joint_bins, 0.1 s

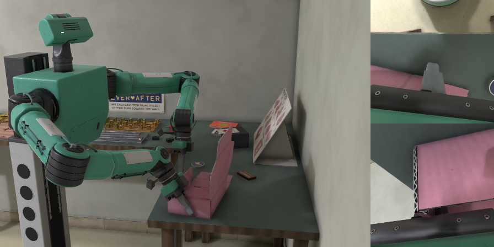R joints 81 37 -104 112 -142 70 -91, 618 -128 25, 60 1 -80, -2 100 0, 10. L joints 86 45 -100 120 -97 71 -104, 477 140 47, 0 -16 -99, -1 99 -16, 0. Torso joints 588. Base. Camera 1064 -1329 714, -34 89 -29, 93 36 -1

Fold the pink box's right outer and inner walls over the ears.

127 128 127 127 128 126 126 20 128 128 128 128 128 128 128 0 128 128 128 128
